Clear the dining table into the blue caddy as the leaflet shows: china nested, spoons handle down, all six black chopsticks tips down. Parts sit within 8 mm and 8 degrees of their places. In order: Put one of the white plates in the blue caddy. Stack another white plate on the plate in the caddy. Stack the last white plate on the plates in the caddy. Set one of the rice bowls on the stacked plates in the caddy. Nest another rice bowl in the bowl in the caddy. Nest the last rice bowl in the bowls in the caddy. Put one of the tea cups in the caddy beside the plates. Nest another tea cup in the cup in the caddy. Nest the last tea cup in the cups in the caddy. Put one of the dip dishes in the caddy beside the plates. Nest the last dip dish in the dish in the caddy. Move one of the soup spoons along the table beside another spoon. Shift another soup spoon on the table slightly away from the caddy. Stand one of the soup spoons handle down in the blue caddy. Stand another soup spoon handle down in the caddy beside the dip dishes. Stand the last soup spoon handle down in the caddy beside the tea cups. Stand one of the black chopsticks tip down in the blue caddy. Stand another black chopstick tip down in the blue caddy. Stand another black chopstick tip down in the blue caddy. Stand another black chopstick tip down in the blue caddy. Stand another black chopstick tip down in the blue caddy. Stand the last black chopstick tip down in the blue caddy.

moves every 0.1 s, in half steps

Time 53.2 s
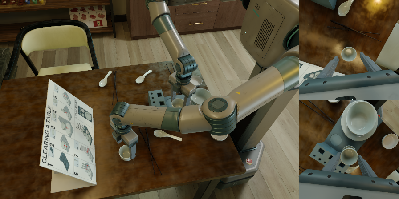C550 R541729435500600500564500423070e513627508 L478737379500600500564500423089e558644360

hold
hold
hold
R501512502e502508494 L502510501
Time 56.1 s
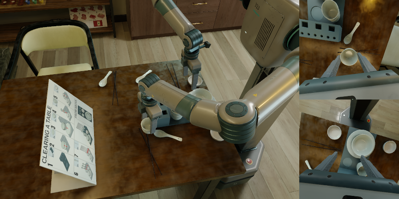C550 R558719469511599501526498404096e511622537 L505724404499600500545500410070e565633347

R555518618504544487500 L617478601501526498500
R542538606504542487500e526546620 L615482600501528498500
R535566594503538488500e530560605 L615486600501528498500
R536586585505534491500 L613492598501526498500
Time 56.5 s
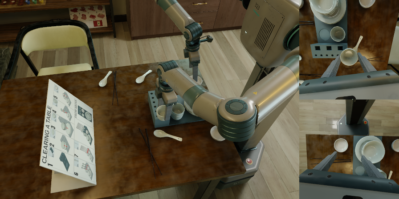C550 R565724487518598499503498400101e514629557 L523721420499600500531500405070e564632348

R540592570504524493500 L605498591501524498500e472502540
R542584556501516496500 L593502581501522498500e474510538
R537566536501508498500 L570510560501516498500e477510535
R529548523 L549516539501512498500e488520521
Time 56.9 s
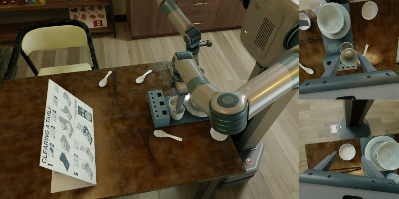C550 R571738497521598498491500400101e519641567 L538721433500600499519499402070e560633354

R518528509 L527514520e492512512
R509514505
hold
R504500501
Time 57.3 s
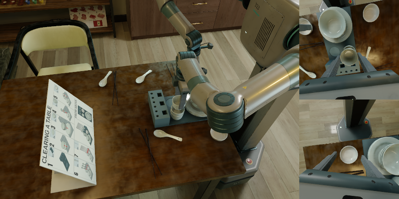C550 R573742498521598498491500400101e520645567 L541723436500600500516500401070e559634356

L504498501
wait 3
L503500497
R503500497
hold
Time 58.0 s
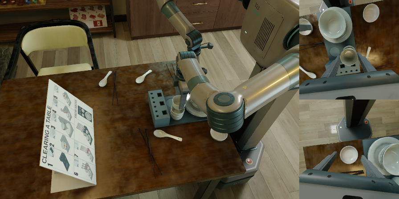C550 R573742498521598498491500400101e520645567 L541723436500600500516500401070e559634356

hold
R501498498
hold
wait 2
R504512501500502500500 L501512498
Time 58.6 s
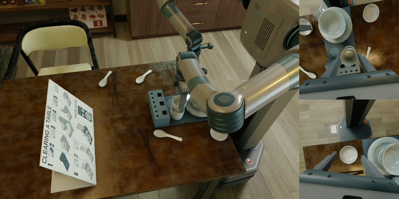C550 R573742498521598498491500400101e519645567 L541723435500600500516500401070e559634356

R506524502 L501526498
R506536502 L502540499
R506540500 L502544501501500502500
R506538500 L502540501
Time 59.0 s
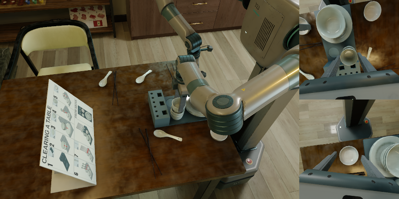C550 R573747498521598498490500400101e520648567 L541728435500600500516500401070e559638356

R504530499 L502532501
R502518499 L502518501
hold
L502502499
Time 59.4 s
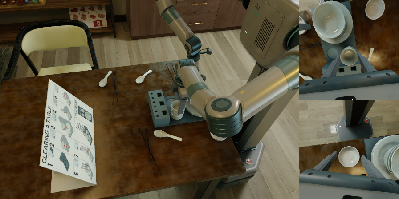C550 R574751498521598498490500400101e521651567 L541733435500600500516500401070e560641356

R502500501500500500470 L502500499500500500513
L502500499
hold
hold
R502496499 L502496499
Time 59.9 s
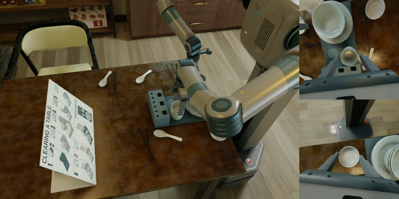C550 R574751498521598498490500400084e521651567 L541733435500600500516500401083e560641356

R502480499 L504480499
R501458498 L509460496
R496436493500508500500e491456504 L527448487501500498500
R491426487500516500500e490448505 L550446473500500494500
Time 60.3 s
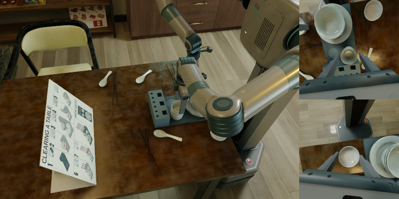C550 R573747498521598498490500401084e521648567 L541730435500600500516500401083e560638355

R485436481502530501500e493460508 L580462455501500490500
R482454476500538500500e500474508 L605480441501500488505
R481470474500546500500 L620498431502500486500
R480480469500548500500 L627510429503500484514
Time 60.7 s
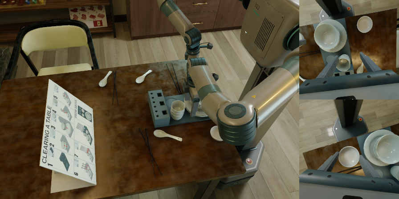C550 R571738495520598495474500403084e520643569 L554724428504600501516500401088e567636345

R478484469500550500500 L629522429503500484500
R476488468500550500500 L628532431503500484505
R474490469499552502500 L626542431501500484500
R474490469499552502500 L619548435501500484500
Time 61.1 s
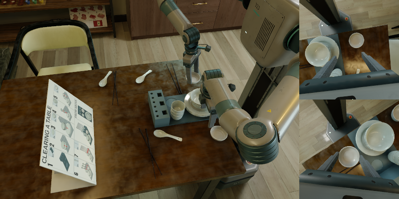C550 R566736489518598489446501416084e521645570 L576729416513599503516501401102e580640333

R473492469499550502500 L604556445502500486500
R475492472500550500500e502510501 L581560457501500490500
R473492471500550500500e501508498 L552556473
R473494471498550499500e502508494 L529548486
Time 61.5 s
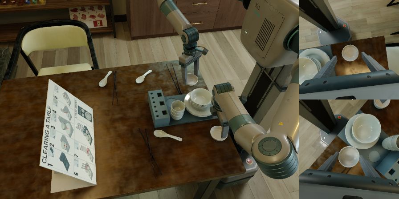C550 R563735485514598486427501432084e521647570 L589737409519598504516500401102e591646327

R473496471498550501500e503516497 L514530494
R473496471498550501500 L507516498
R473496471499550502500 L502504501500500500500
R473498471500550500500 L502500501
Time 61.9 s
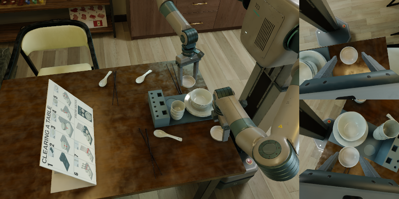C550 R557734480509598481410500457084e522650570 L591742407520598503516500401102e592649326

R473500471500550500500
R474500469500550500500
R473500471499550502500e499522481
R473502471499550502500e498520479
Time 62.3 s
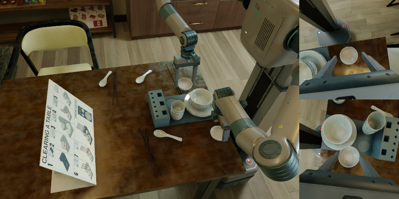C550 R553734475504598480401500484084e522654567 L591742407520598503516500401102e592648326

R472502473499550502500
R473504471498550501500
R472504473498552499500
R472506473500552500500
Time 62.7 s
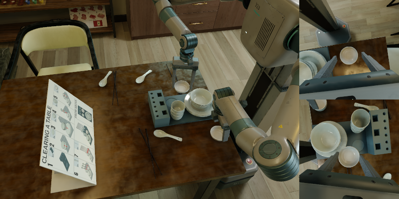C550 R548735471498598479401500512084e522657563 L591742407520598503516500401102e592648326

R472506473500550500500
R474508474499550502500e499526466
R472508473499550502500
R474510474499550502500
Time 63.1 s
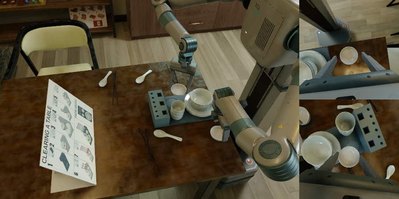C550 R544737466492598481408500539084e522662559 L591742407520598503516500401102e592648326

R474510476500550500500
R474510476500550500500
R474512476500550500500
R474512476499548502500
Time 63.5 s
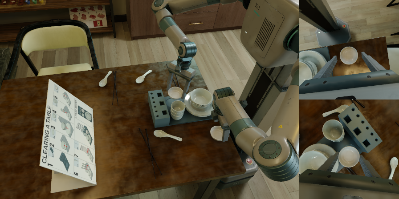C550 R539739462488598484422500563084e523667553 L591742407520598503516500401102e592648326

R479518479499540502500
R486522485499530502500
R492518491499518502500
hold
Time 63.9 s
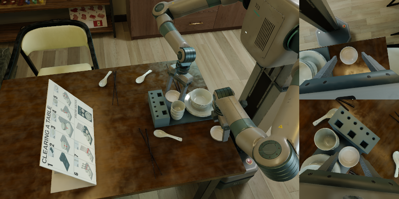C550 R536742459484598487435500576084e524671549 L591742407520598503516500401102e592648326

hold
hold
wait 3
R501498502 L499498504
R501498504e496492501
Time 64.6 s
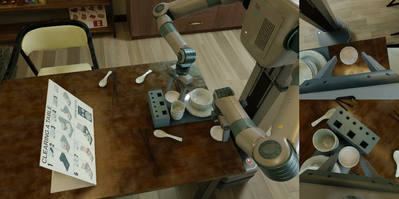C550 R536743459484598487436500577084e524672549 L591742407520598503516500401102e592648326

hold
hold
hold
hold
R502506501 L503510503
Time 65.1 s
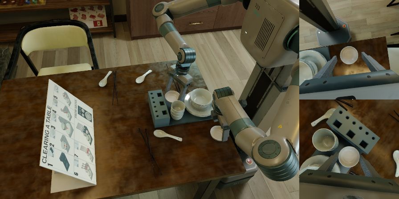C550 R536743459484598487436500577084e524671549 L591742407520598503516500401102e592649326

R502516501 L505524504
R502522501 L505536504
R502524501 L505540504
R502522501 L504536501
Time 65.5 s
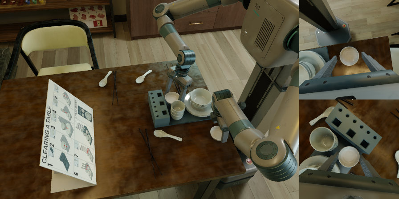C550 R536746459484598487436500577084e525673549 L591747408520598503517500401102e592652327

R502520501 L504530501500500500500
L502520501
R502506501
hold
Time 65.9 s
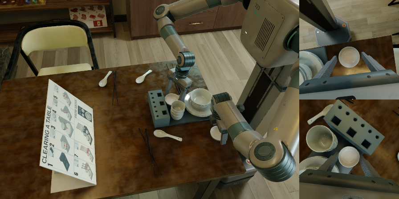C550 R536749459484598487436500577084e525674549 L592751408520598504517500401102e592654328

R502500501501500498510 L501500502500500500469
R502498501501500498508
hold
hold
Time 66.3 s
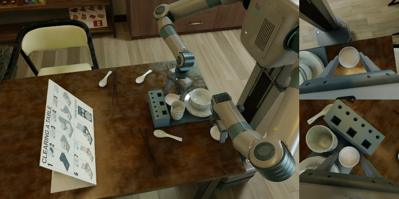C550 R536749459484598487436500577092e525674549 L592751408521598504517500401082e592654328

R501496502 L502494501
R501480502 L502476501
R499456502 L501452502e491466495
R494422505 L498418506
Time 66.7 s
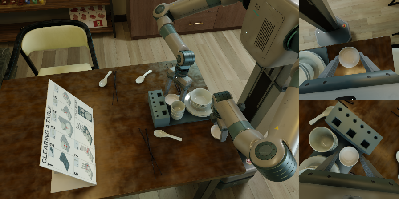C550 R536745459484598487436500577092e525673549 L592747408520598504517500401082e592652328

R487396509499498502500 L491388510500502500500
R472380517499496502500e469422520 L479372523500506500500
R457376525500492500500e470410533 L462370539500512500500
R437384536500490500500e475404549 L443386559499518498500
